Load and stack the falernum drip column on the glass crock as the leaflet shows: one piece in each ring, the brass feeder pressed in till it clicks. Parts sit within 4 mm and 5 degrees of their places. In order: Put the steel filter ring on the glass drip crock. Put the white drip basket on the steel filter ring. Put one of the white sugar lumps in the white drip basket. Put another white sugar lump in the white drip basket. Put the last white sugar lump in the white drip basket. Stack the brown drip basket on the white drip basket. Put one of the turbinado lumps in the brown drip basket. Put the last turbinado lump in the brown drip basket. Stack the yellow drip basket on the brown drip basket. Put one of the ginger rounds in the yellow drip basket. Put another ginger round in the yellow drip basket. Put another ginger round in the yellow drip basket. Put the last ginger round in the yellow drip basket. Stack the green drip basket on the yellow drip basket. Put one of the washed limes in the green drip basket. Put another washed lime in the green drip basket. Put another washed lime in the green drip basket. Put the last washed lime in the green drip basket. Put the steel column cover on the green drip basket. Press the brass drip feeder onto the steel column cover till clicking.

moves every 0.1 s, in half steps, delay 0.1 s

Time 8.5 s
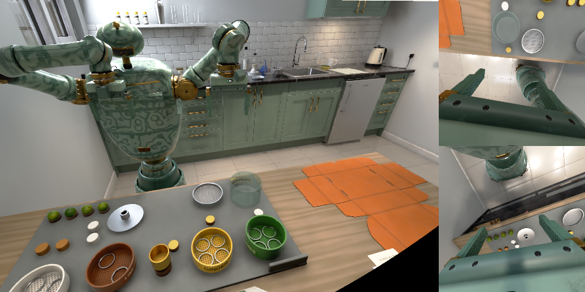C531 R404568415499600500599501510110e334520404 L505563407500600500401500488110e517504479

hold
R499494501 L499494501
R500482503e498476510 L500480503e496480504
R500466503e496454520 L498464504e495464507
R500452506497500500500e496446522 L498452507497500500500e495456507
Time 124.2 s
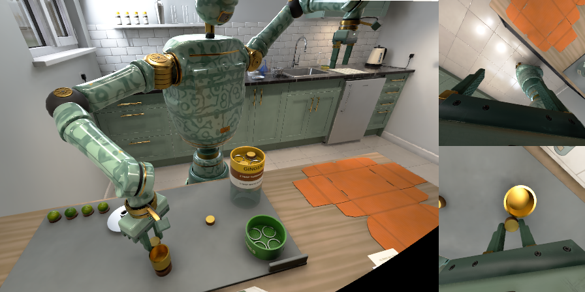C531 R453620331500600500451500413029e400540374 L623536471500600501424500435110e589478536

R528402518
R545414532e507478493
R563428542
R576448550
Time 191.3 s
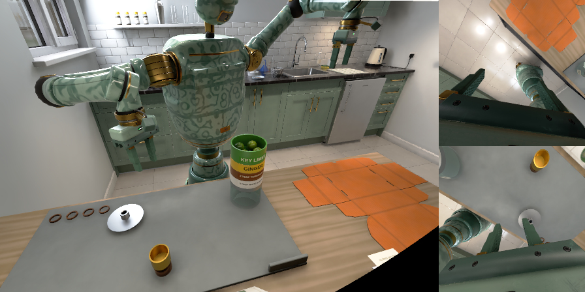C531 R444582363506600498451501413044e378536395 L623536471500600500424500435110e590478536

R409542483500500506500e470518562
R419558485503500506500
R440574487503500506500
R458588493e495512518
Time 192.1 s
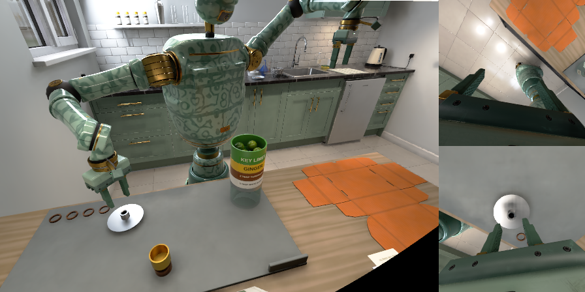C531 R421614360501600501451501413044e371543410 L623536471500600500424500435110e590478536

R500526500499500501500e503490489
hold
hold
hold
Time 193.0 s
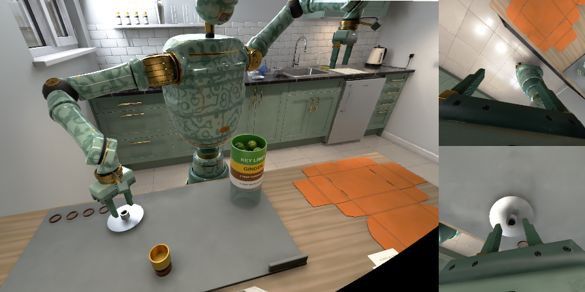C531 R421624360500600500451500413044e373540405 L623536471500600500424500435110e590478536

R500520500
R500506500
hold
R499500501500500500470
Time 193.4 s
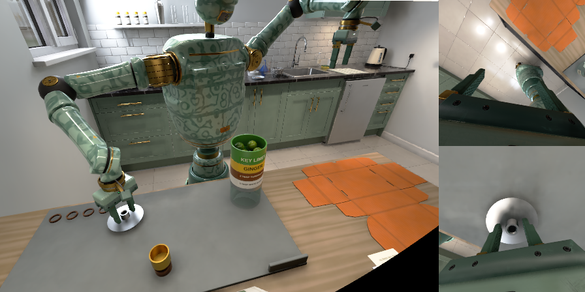C531 R421629360500600500451500413044e374538402 L623536471500600500424500435110e590478536

hold
R500498500
hold
hold
hold
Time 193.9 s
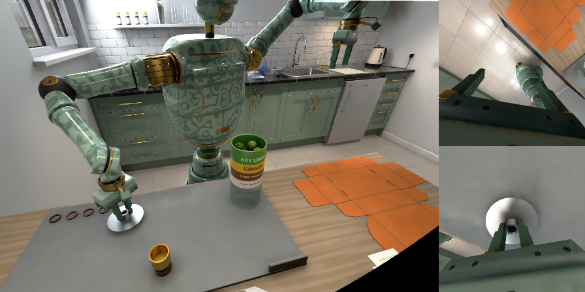C531 R421629360500600500451500413025e374538402 L623536471500600500424500435110e590478536

R501470501e493490510
R501438501500498500500e488482519 Le500500500
R500414503500496500500
R500398503500496500500
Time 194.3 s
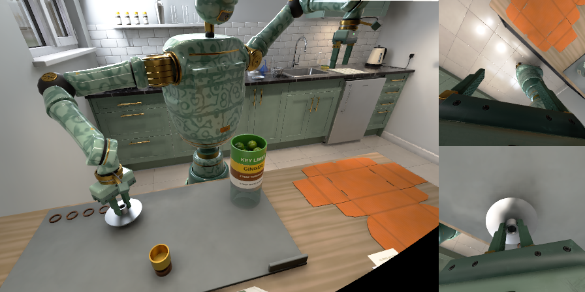C531 R421620360500600500452500412025e373536404 L623536471500600501424500435110e590478536

R506392503500496500500
R513392505503494500500e497488508
R529398508503490500500e502494496
R549408512500490500500
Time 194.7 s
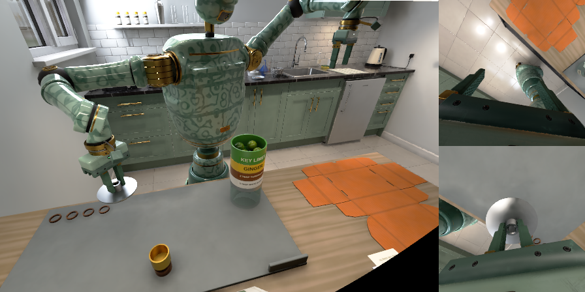C531 R423597361500600500456500410025e370533410 L623536471500600500424500435110e590478536

R570426517500488500500
R588442522503486500500
R598458524503484500500
R602468526500484500500
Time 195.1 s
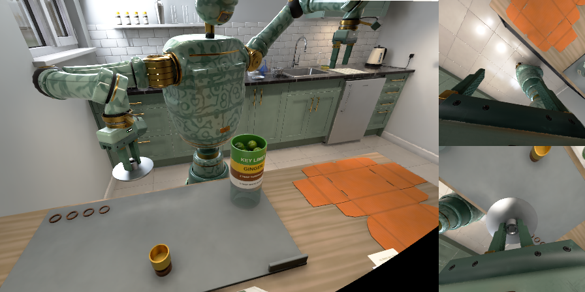C531 R439582364500600500465500406025e375531401 L623536471500600500424501435110e590478536

R604472527499486499500
R602472526500486497500
R605472526501484499500e586488419
R602472526501486499500e594482428
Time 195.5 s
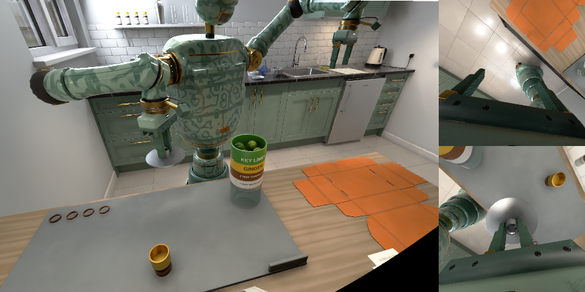C531 R462575370500600500476500403025e389530382 L623536471500600501424501435110e590478536

R602472526501486499500e599482436
R602472526501484499500e604482445
R602472526499484499500
R602472526499486499500
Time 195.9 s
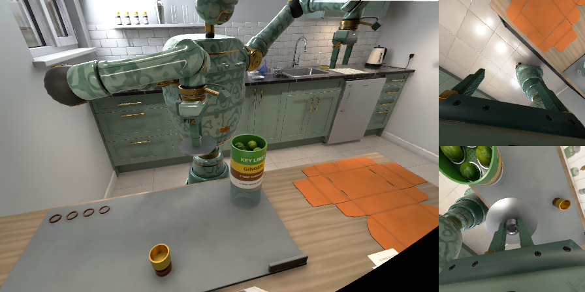C531 R485569375499600500488500401025e411526367 L623536471500600501424501435110e590478536

R601472527501486499500
R597474525501486499500
R580482519500488497500
R555492512500492497500
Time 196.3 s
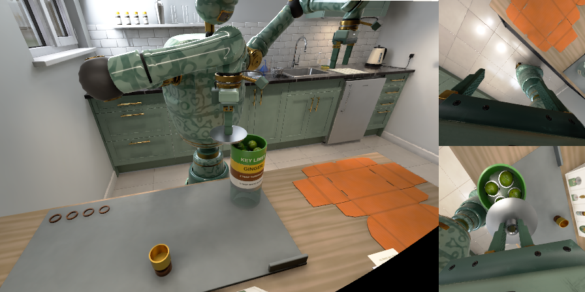C531 R506564380499600500498500400025e436522361 L623536471500600501424501435110e590478536

R527496505
hold
hold
hold
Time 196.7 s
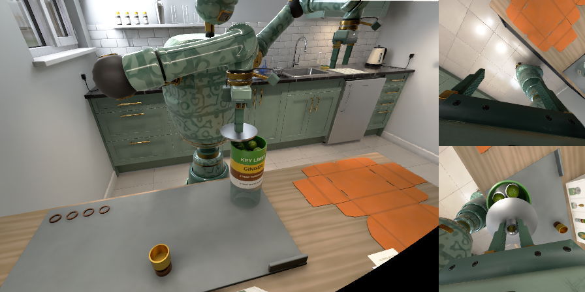C531 R512563381500600500501500400025e444521361 L623536471500600501424500435110e590478536

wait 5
R499498501
hold
hold
R515502502
R532504503
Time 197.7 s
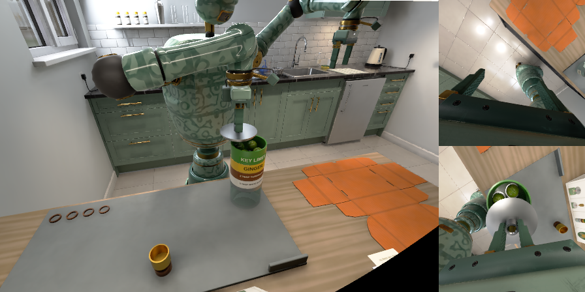C531 R512563381500600500501500400025e444521361 L623536471500600500424500435110e590478536

R537506502
R531508501
R517516501
R503526500
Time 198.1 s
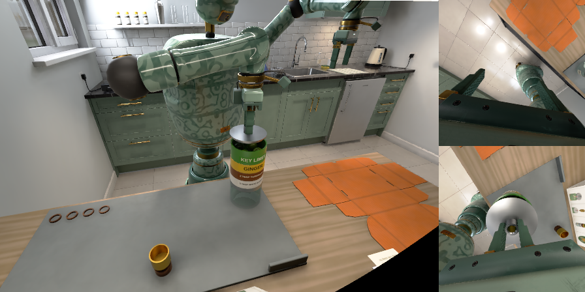C531 R519566381500600500501500400025e451521361 L623536471500600500424500435110e590478536

R499528501
R500524500
R500518500
R499514501
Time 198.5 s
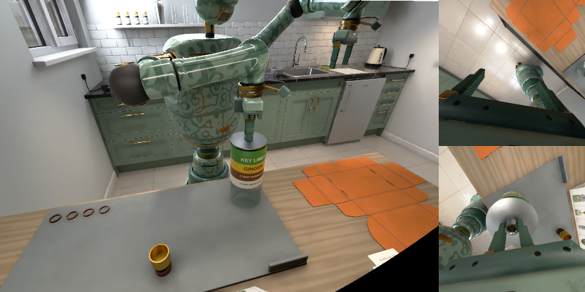C531 R520572381500600500501500400025e451524361 L623536471500600500424500435110e590478536

hold
R499502501500498500515
hold
hold
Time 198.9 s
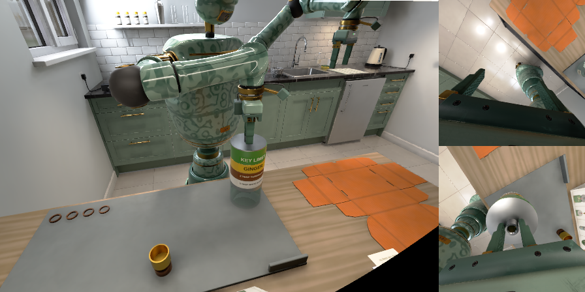C531 R519573381500600500501500400040e451525361 L623536471500600500424500435110e590478536

hold
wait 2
R500472500
R497450497500500500526
R486454488
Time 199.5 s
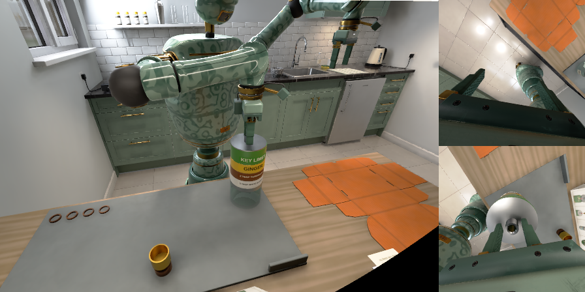C531 R519571381500600500502500400040e451524361 L623536471500600501424500435110e590478536

R473470473
R455496454
R440522438
R435536432
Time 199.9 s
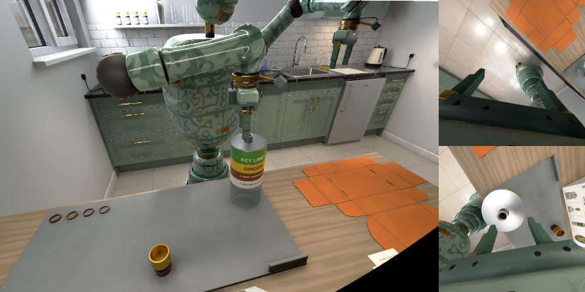C531 R514565375500600500501500400066e444521361 L623536471500600500424500435110e590478536

R435540432
R436542434
R438542435
R436542434499502501500
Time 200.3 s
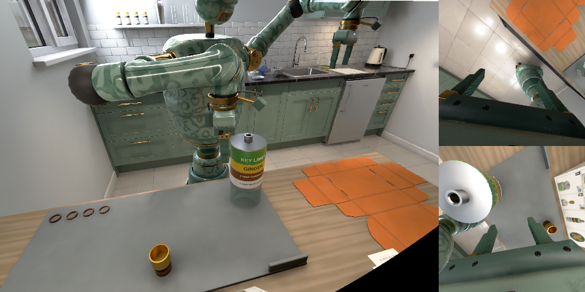C531 R499573360500600501502501400066e427525362 L623536471500600500424500435110e590478536

R436540434
R436542434
R438542435
R436542434
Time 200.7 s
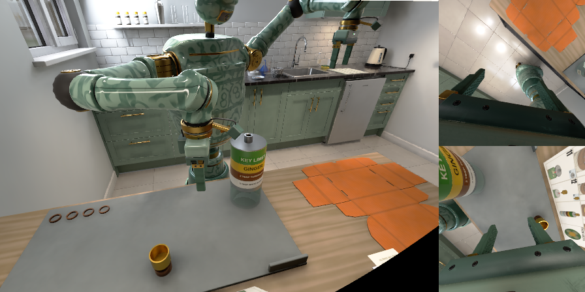C531 R485583346500600501501501400066e416529365 L623536471500600500424500435110e590478536

R436542434497500500500
R438546435
R439548436
R446558441
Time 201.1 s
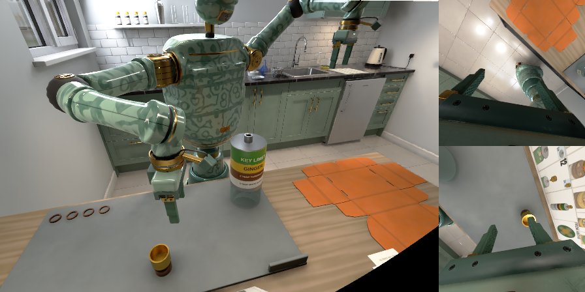C531 R471593331500600500501500400066e409532368 L623536471500600500424500435110e590478536

R457564453
R473558471
R489546488
R497524497
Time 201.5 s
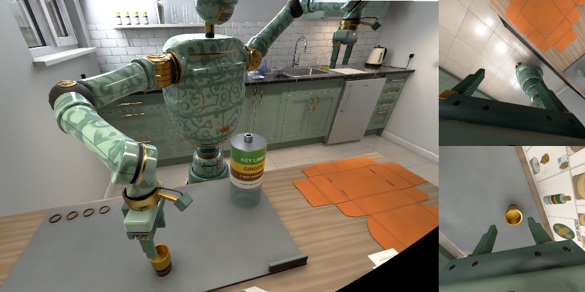C531 R461606321500600500501500400066e409536368 L623536471500600500424500435110e590478536

hold
R501498501
hold
hold
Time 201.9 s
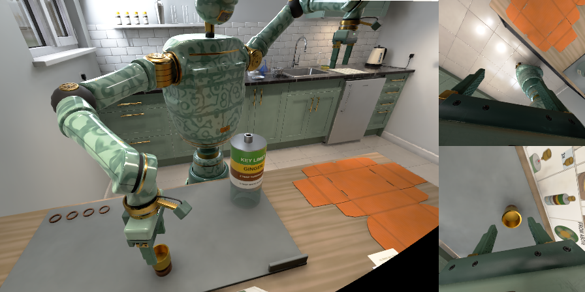C531 R460610320500600500501500400066e409537368 L623536471500600500424500435110e590478536

R500518500
R500538503
R500548503
R500546500
